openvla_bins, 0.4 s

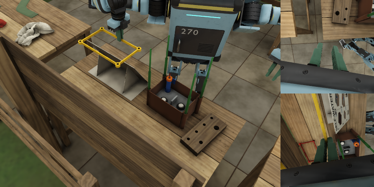R -104 -285 1215, 0 65 76, 65 -58 50, 5. L 630 -83 1129, -24 75 62, -57 -62 54, 24. Base. Camera 1195, 0 -65 -76

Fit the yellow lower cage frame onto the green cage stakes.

181 111 94 128 128 129 0 128 128 128 128 128 128 55 128 128 128
